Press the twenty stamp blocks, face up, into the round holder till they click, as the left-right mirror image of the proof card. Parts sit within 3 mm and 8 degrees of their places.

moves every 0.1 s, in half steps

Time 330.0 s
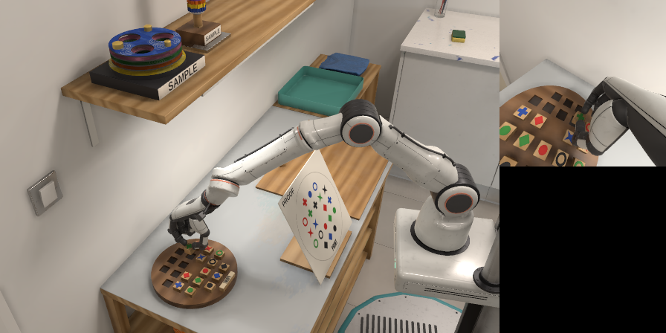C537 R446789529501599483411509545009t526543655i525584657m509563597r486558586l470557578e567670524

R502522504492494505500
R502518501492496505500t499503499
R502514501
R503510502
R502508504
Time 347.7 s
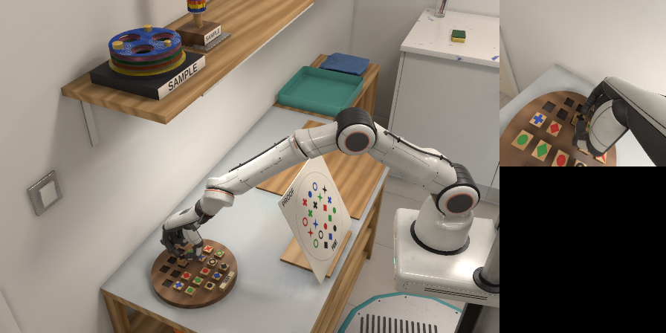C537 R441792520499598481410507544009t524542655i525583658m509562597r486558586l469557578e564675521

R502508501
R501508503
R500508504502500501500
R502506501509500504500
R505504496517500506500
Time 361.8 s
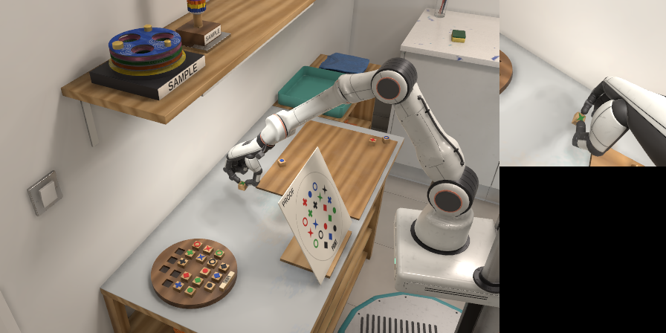C537 R485779593499600492412503548009t524543655i525583658m509563597r486558587l470557578e591653546

R431498393
R432498394497500501500
R433500390497500501500
R433500390496500502500
R436502392
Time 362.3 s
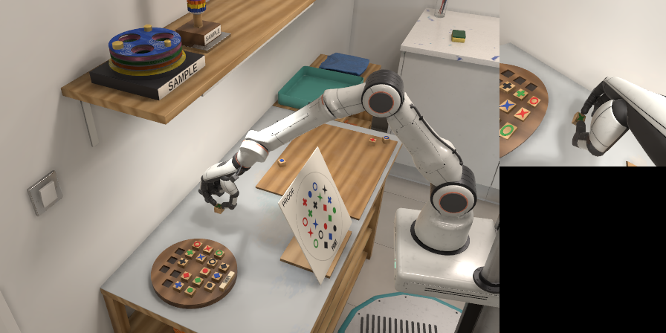C537 R466779563500600490412504548009t524543655i525583658m509563597r486558587l470557578e582656536

R435502391496498502500
R436504389
R437506391496500502500
R439508392
R441510395
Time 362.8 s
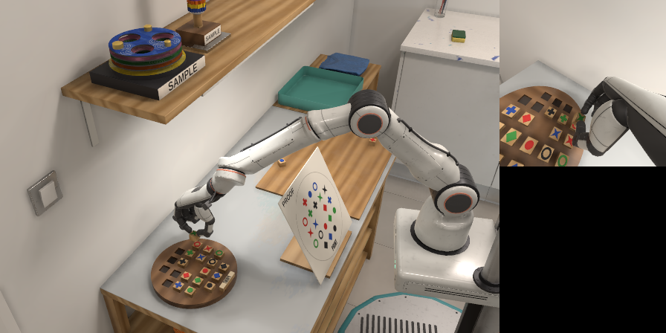C537 R450781536499599488412505547009t524543655i525583658m509563597r486558587l470557578e571665524

R448512407498500503500
R457514420
R467516436496498502500
R475518453
R487516475
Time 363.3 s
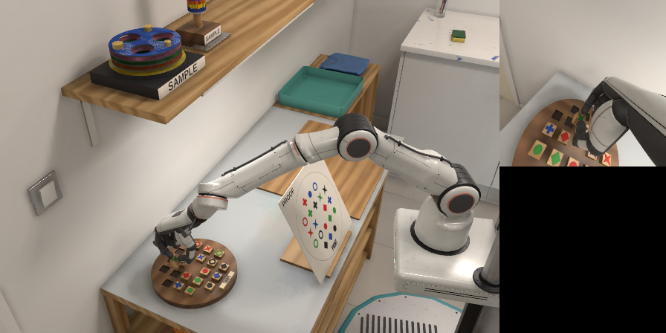C537 R436786512499599487412506547009t524543655i525583658m509563597r486558587l470557578e563676516

R495512490
R499504497
hold
hold
R503498502
hold
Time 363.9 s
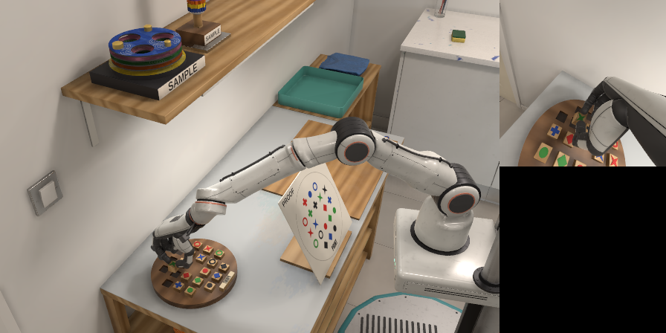C537 R436788510498599486412505547009t524543655i525583658m509563597r486558587l470557578e562678515

hold
hold
hold
R502498504
R504498505
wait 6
R502506501
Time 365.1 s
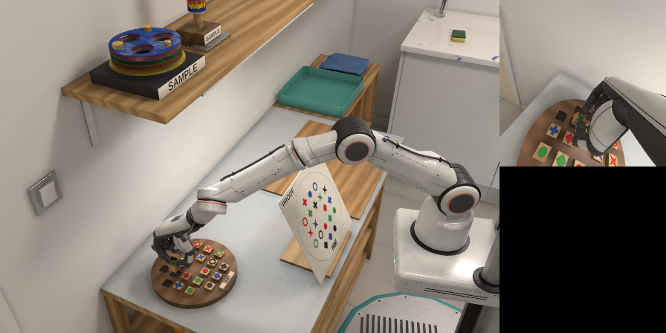C537 R436788511498599486412505547009t524543655i525583658m509563597r486558587l470557578e562678515

R502514501501502498500
R503516499
R503514499
R502510501
R501508503
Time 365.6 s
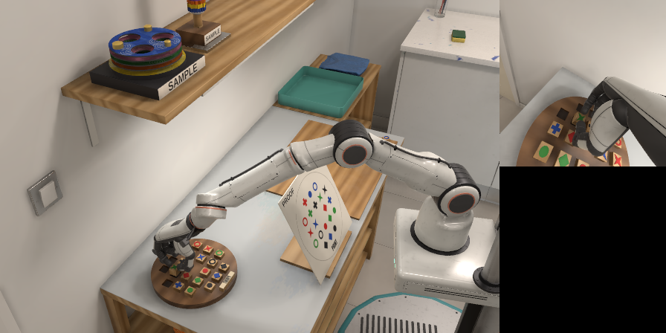C537 R436793511499599487412506547009t524543655i525583658m509563597r486558587l470557578e560680515

R500508504
R501508506502500501500
R503506499511500505500
R504504493520500506500
R504504493516500505500
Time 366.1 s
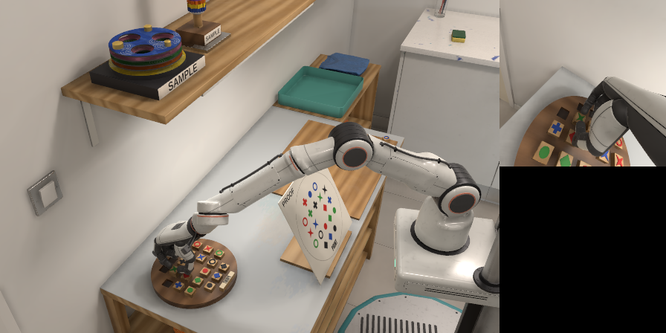C537 R436794511497600492412501547009t524542655i525583657m509562597r486558587l470557578e560681512

hold
hold
hold
hold
R502496501t500502499i500498499
R502494501t500499500i500499500
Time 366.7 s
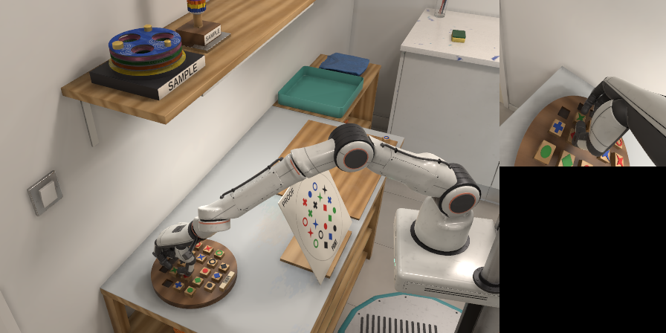C537 R436795510496600497412498547009t524542655i525583658m509562597r486558587l470557578e560681511

Ri500501500
Rt500498500i500502500
R503496502t500497500i499506500m500500501r500500501l500500501
R501492503t499493500i498511499m500500503r500500503l500499502
R498488503501500498500t498489503i498515499m500498505r500498504
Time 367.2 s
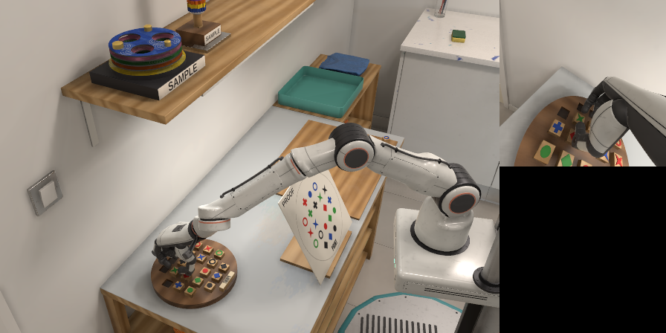C537 R436794511496600497412497547016t524539655i525589657m509562598r486558588l469557579e561680512

R494484506t499492501m500499505r500498504l500500502
R485488509502500497500t500497499m500500505r499500503l500500502
R476494515503500495500t501501498r499500503l500500502
R474500514503498495500r500501502l500500502
R479504510504498498500t500501499l501500502
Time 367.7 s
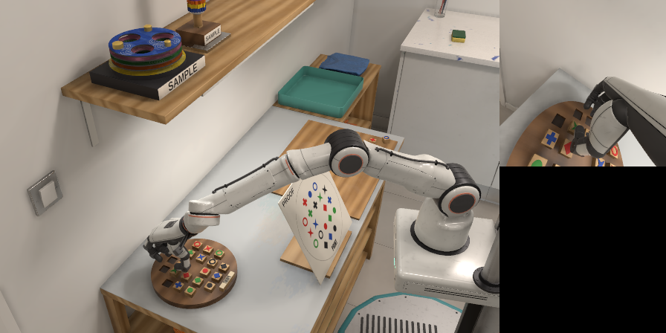C537 R431793513500600499412500547028t524532655i523600657m509562605r486557593l469557582e558686512

R491512506
R501520503l501499501
R506526502l500499501
R506530502t500500501
R508540503t500500502
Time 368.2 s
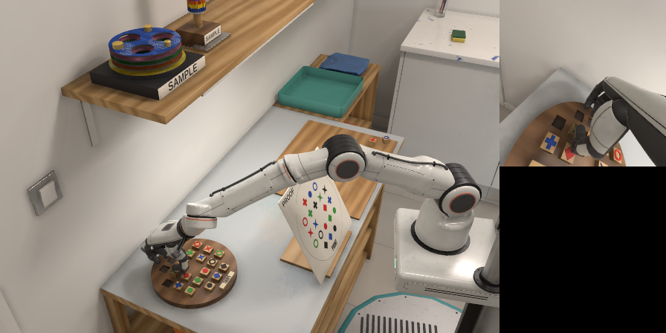C537 R429795514500600500411500546027t523533652i523600657m509562605r486557594l469556584e556689512

R509548504t501500504
R509548504t501499505
R508548505
Rt501498507
Rt501497508
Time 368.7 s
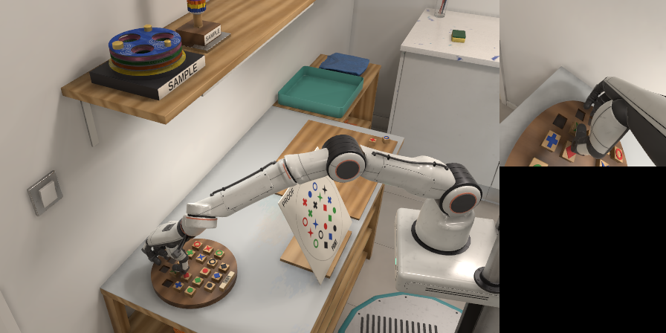C537 R430796513500600499411501546025t523535650i523600657m509562605r486557594l469556584e556690512

R506542506
R501512506t502496509
R499482509t502495509
R512466522t501494507
R534458539502498504500
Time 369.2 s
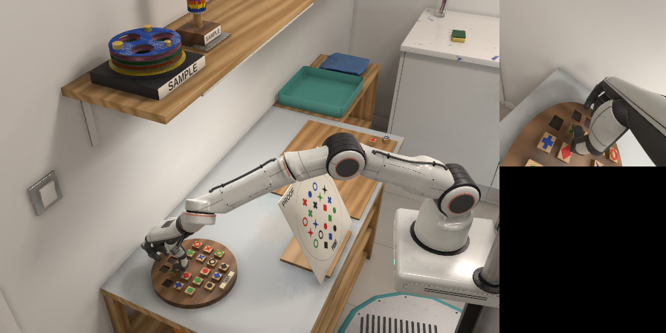C537 R431793515501600500412501547029t525531660i523600657m509562605r486557594l469556584e557687513

R556448557t499501497
R570448572500498500500t499503495
R578450579500496500500t499503495
R582452584
R582452586499496497500
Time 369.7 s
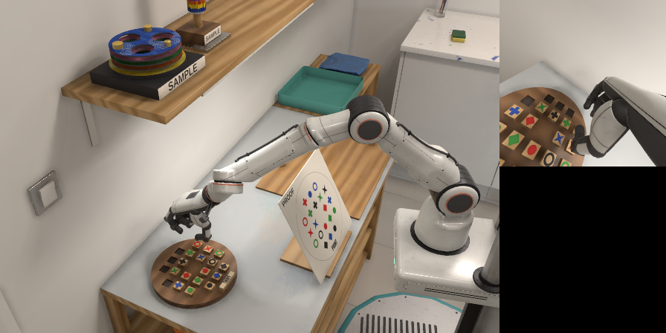C537 R449779534498600500410498544027t523533655i523600657m509562605r486557594l469556584e572664522

R584454588
R585456586499498497500
R586456584499496497500
R588456585499496497500
R587458582499496497500
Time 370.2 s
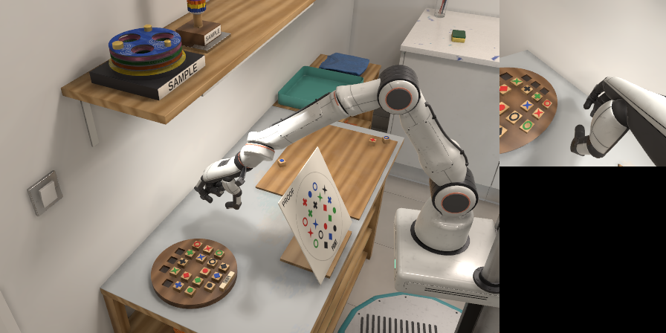C537 R470768555499600500409499541027t523533655i523600657m509562605r486557594l469556584e592648530

R587462582499496497500
R589462584499496497500
R590464582499496497500
R592464583501496498500
R593468581501496498500
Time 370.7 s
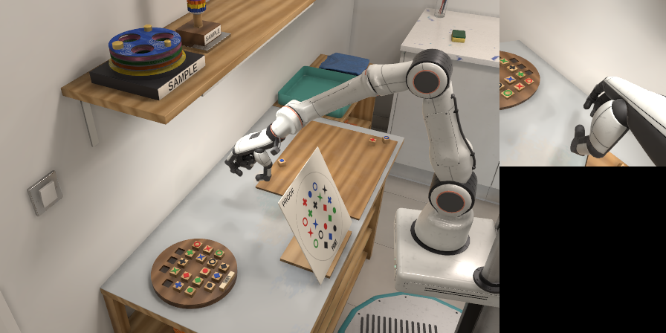C537 R496757580499600500407499537027t523533655i523600657m509562605r486557594l469556584e610640534

R593472581499496497500
R595478581499496497500
R597482579499494497500
R601490580
R599498578499496497500
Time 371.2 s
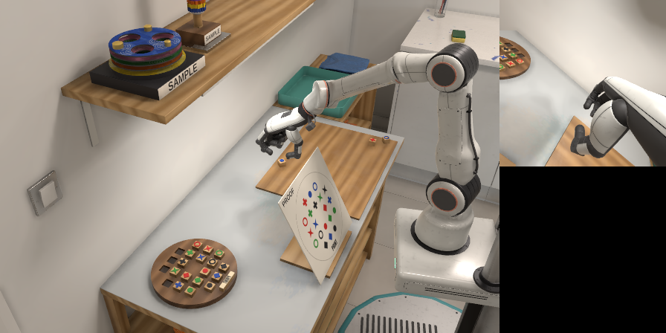C537 R523752602499600500406499533027t523533655i523600657m509562605r486557594l469556584e623637534

R599512576501494498500
R598526573501494498500
R595544566499496497500
R588560559499496497500
R574580548
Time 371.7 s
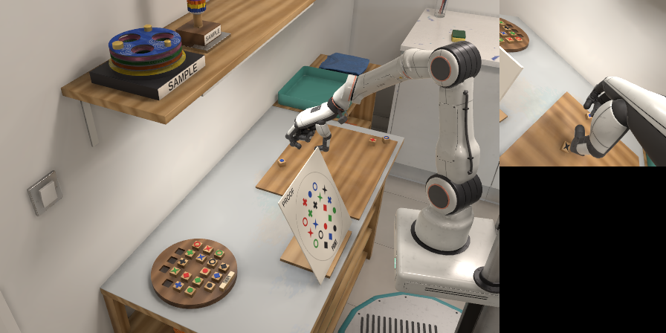C537 R549761620499600500404499529027t523533655i523600657m509562605r486557594l469556584e625638542

R560594536501498498500
R540592523
R524582515
R515570507
R506554502
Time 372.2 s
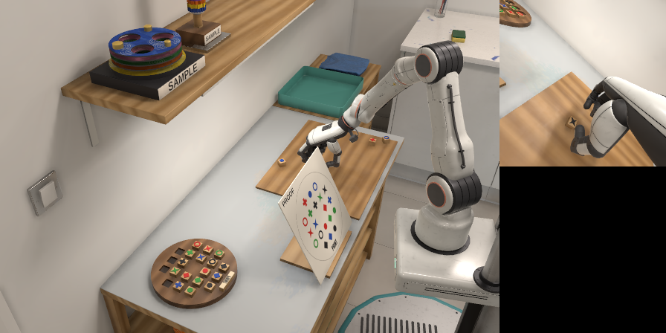C537 R559785627500600499404500528027t523533655i523600657m509562605r486557594l469556584e621645558

R503536499
R500520500
R498508499
hold
hold
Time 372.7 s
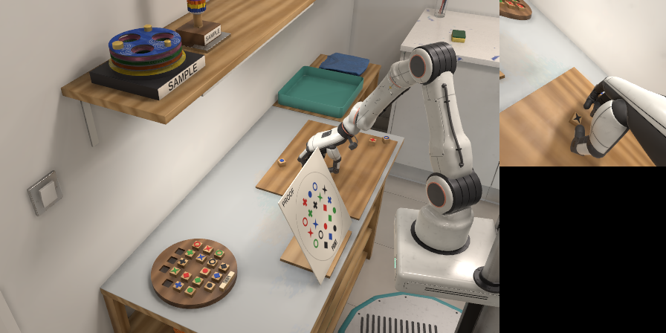C537 R560790627500600500404500528027t523533655i523600657m509562605r486557594l469556584e620647562

R501498498
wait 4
R499498497
R498500496
hold
hold
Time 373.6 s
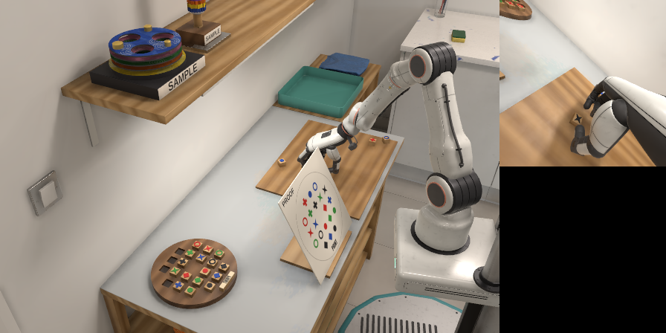C537 R559791627500600500404500528027t523533655i523600657m509562605r486557594l469556584e620647561

R501498498
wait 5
R497508501t501503500i501495500
R495518504500498500500
R495522504t500502500i500495500
R495518504t500505500i500495500
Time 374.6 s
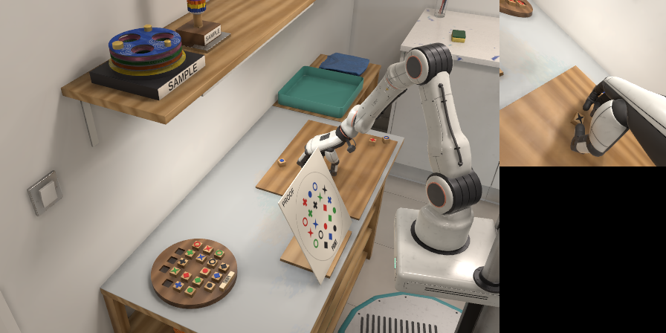C537 R558794627500600500404500527021t524536655i524595657m509562605r486557594l469556584e618649564

R497512501i500495500
R500506500i501495500
Rt501503500i501495500
Ri501495500
Rt500503500i500495500
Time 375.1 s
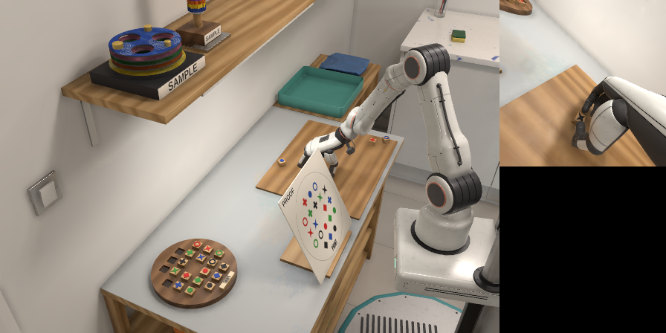C537 R558796628500600500404500527012t525542655i525588657m509562605r486557594l469556584e617650566

Rt500503500i500495500
Rt500504500i501495500
Rt500504500i501494500
R501500498t500500499i500498499
Rt500502498i500497498m500500498r500500498l501500498
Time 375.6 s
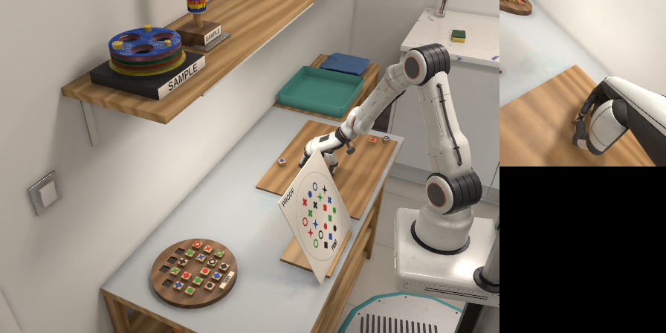C537 R558796628500600500404500527009t524543655i525584658m509562605r486557594l469556584e617650566

Rm500500496r500500496l501501496
R501498498m500500495r500500496
R501492498i500498499m500500495r500500496l500501497
R501484498m500500496r499501497l500500497
R500474500
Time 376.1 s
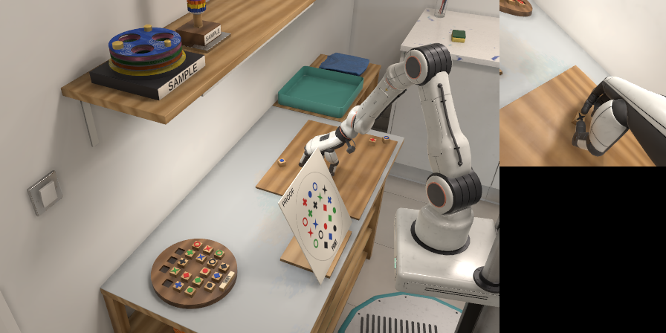C537 R558794628500600500404500527009t524543655i525584657m509562598r486558588l470557579e618649565

R500468500
R501470498
R499476497
R499486497r500501499
hold
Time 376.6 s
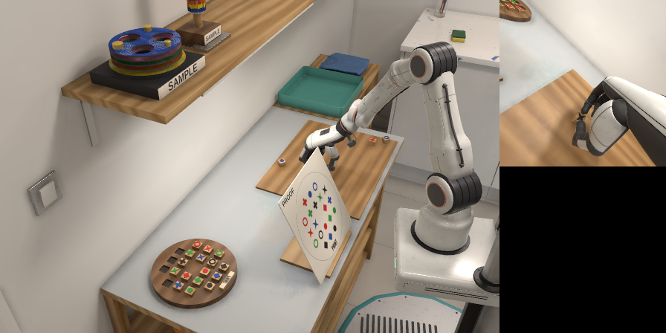C537 R558788627500600500404500527009t524543655i525584657m509562597r486558587l469556578e620647561

hold
R498482496
R491462492
R484438485
R476420478498502499500
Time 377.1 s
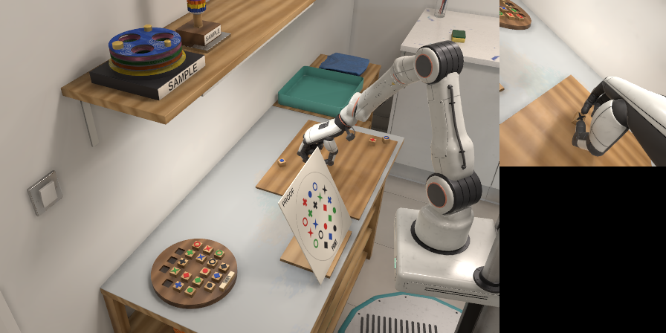C537 R555778625500600500404500528009t524543655i525584657m509562597r486559586l469556578e621644555

R463404469
R447396461498504499500
R433406449497504498500
R418420440497504498500
R409446431496506500500
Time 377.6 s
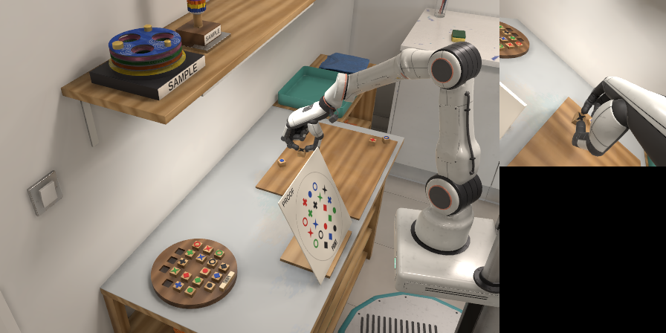C537 R537754612501600498405502531009t524543655i525584657m509562597r486559586l469556578e625638538

R403466425496506500500
R402486420496506500500
R402500415494506501500
R405512415494506501500
R408518414496506502500
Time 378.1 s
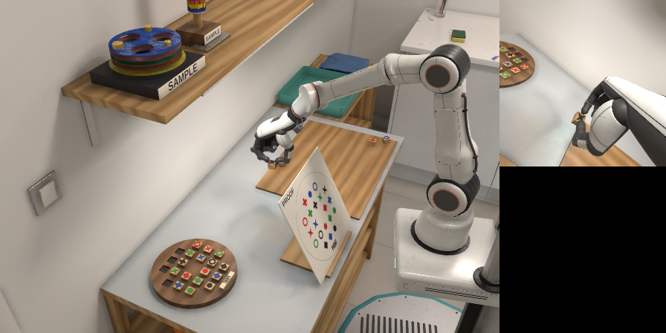C537 R510753590503600495407505536009t524543655i525584657m509562597r486559586l469556578e618638535

R408522410496506502500
R411526409496506502500
R413530410496504502500
R412532408496504502500
R414532409496506502500
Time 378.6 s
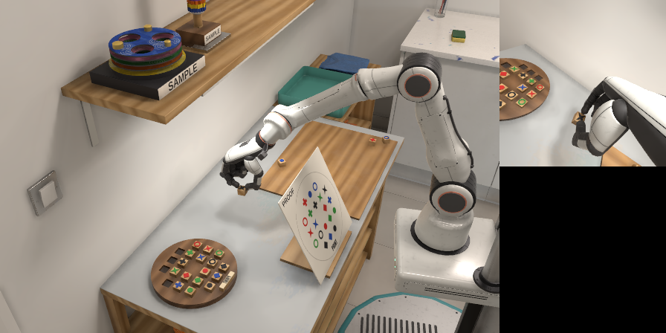C537 R485761565504600492409507540009t524543655i525584657m509562597r486559586l469556578e603643533

R418532409496506502500
R419534407
R421534409497504501500
R419534407496506502500
R421534409496504502500
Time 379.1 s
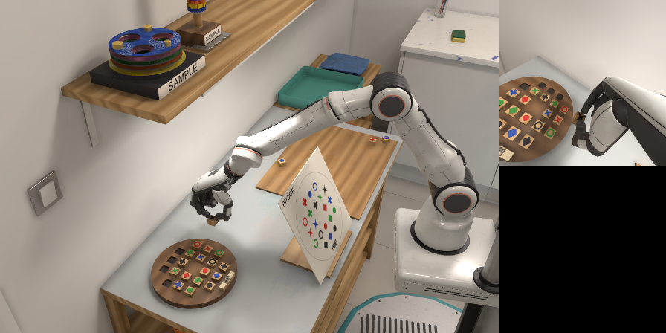C537 R462770539504599490411508544009t524543655i525584657m509562597r486559586l469556578e585653527

R422536407496504502500
R424536408
R425534409497504501500
R426534412496504502500
R434534422498504503500
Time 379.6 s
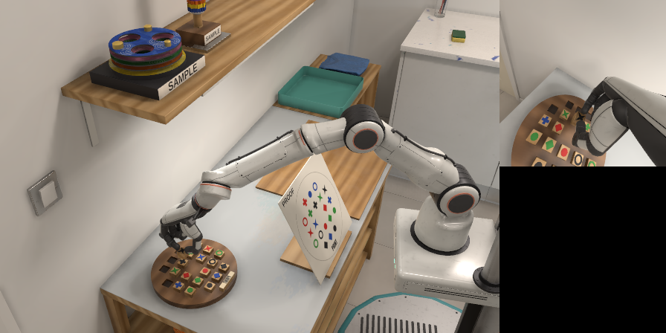C537 R441780513504599488412509546009t524543655i525584657m509562597r486559586l469556578e567670517

R445532431
R458528447498502503500
R469526463496502502500
R481522481
R491516492499502502500
